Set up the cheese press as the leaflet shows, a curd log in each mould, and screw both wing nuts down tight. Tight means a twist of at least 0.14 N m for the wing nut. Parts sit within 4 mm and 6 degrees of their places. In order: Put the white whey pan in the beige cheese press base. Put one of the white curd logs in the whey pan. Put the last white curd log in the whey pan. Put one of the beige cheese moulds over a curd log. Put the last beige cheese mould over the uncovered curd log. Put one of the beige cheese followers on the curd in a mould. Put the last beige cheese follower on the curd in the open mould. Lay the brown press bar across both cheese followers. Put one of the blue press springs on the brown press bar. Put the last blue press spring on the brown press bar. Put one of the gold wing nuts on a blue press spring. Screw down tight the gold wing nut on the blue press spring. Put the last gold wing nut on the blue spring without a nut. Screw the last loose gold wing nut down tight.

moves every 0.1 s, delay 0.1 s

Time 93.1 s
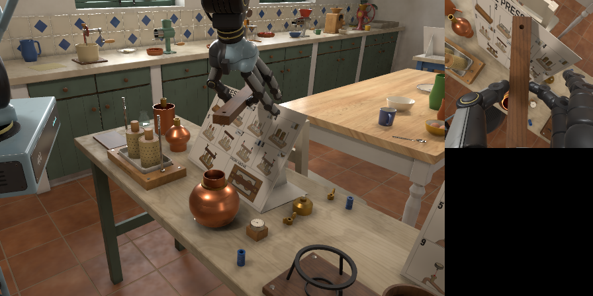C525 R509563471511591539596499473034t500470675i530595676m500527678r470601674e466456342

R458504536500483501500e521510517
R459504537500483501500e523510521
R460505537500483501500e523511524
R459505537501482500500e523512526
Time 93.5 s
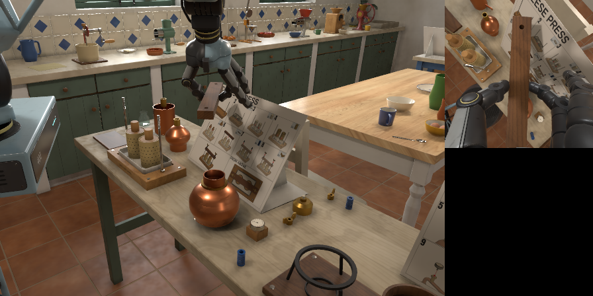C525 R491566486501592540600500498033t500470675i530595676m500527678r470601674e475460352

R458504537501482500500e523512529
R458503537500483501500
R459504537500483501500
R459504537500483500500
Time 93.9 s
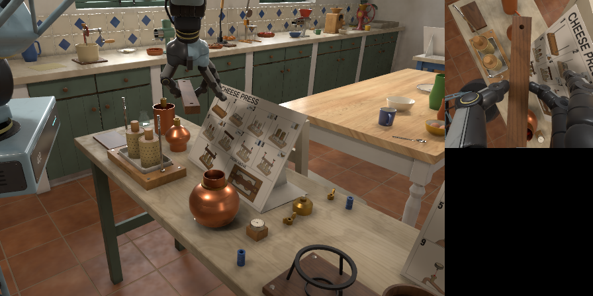C525 R475567500492592539598500521033t500470675i530595676m500527678r470601674e482463362

R459504536501483500500
R458504537501483500500e518513545
R459505537500483501500e516513548
R460507536500484501500
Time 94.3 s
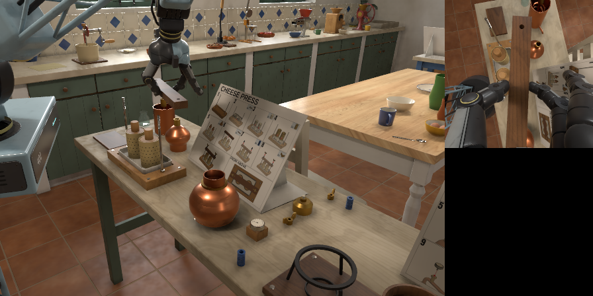C525 R455570517481592535588500548033t500470675i530595676m500527678r470601674e493470386

R463510533500485500500
R474513524501488500500
R483514514501491500500
R494509505
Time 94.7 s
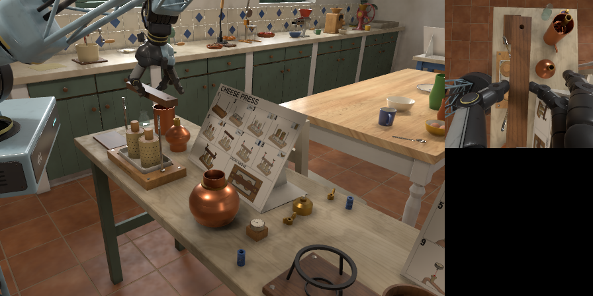C525 R443575528475592531578500562034t500470675i530595676m500527678r470601674e496476400

R498502501
R500499500500500500500
hold
hold
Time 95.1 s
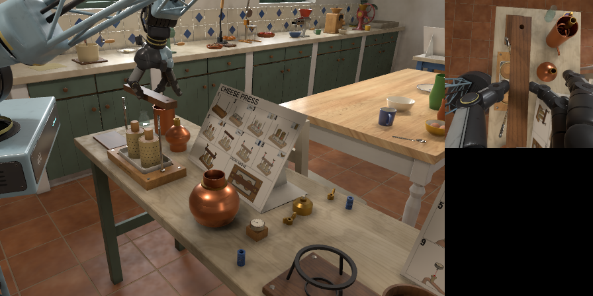C525 R442576528474592531577500564034t500470675i530595676m500527678r470601674e497478403

hold
hold
R494501493
R488503487501500500500
R484503484
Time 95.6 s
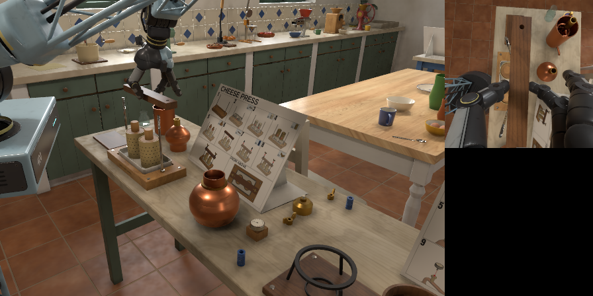C525 R440577527474592531577500564033t500470675i530595676m500527678r470601674e497477402

R485505484
R490507490
R496508495500500500500
R499508499
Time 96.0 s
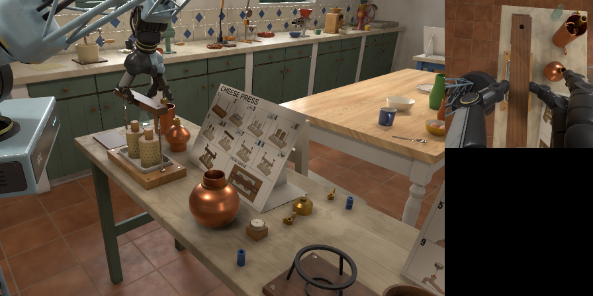C525 R435579521475591532577499564033t500470675i530595676m500527678r470601674e496476400

R499508500e500499504
R500505500
hold
hold
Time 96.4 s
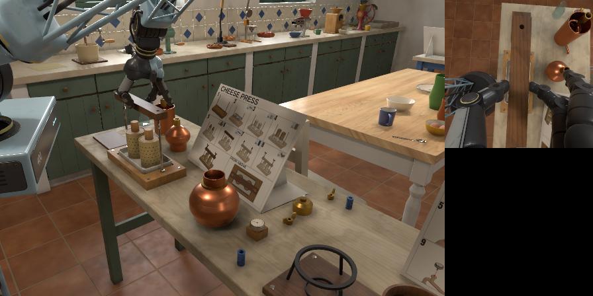C525 R435582521474591532577499564033t500470675i530595676m500527678r470601674e496476401

hold
R500507500
R500516499
R499522499
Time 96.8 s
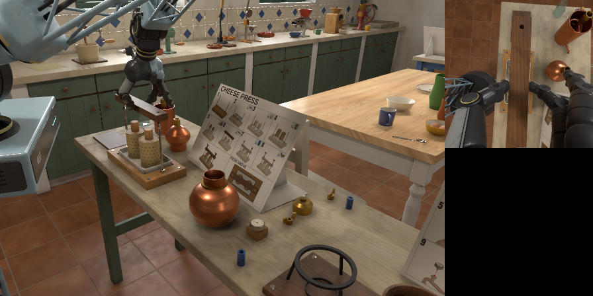C525 R435586521475591532577499564033t500470675i530595676m500527678r470601674e497477402

R499524500
R500522500
R500518500
R500513499
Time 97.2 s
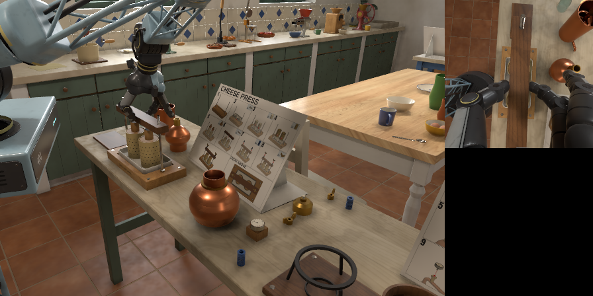C525 R435595522474591532577499564033t500470675i530595676m500527678r470601674e499481406

R500510499
R500505499
hold
hold
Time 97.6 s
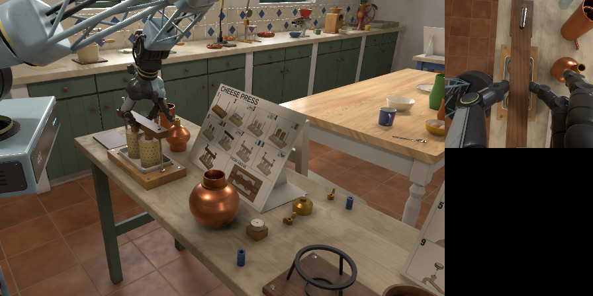C525 R435597521475591532577499564033t500471675i530595676m500527678r470601674e499482407

hold
R500501500t500509498m500485496r500503498
Rt500501500m500499500r500501500
Rt500499500m500501500
hold
Rt500499500
